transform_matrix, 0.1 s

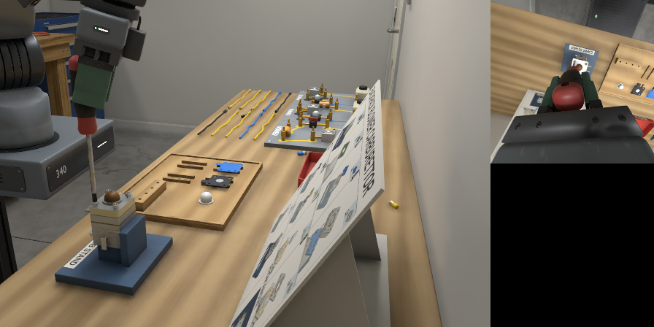R 398 -282 1085, -27 -11 -96, -34 94 -1, 32. Base. Camera 707 -832 1221, -18 92 -36, 98 20 1
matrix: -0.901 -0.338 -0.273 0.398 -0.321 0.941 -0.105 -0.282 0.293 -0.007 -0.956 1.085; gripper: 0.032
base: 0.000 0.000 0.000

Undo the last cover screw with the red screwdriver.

matrix: -0.814 -0.526 -0.246 0.397 -0.501 0.850 -0.160 -0.280 0.293 -0.007 -0.956 1.083; gripper: 0.000
base: 0.000 0.000 -0.001
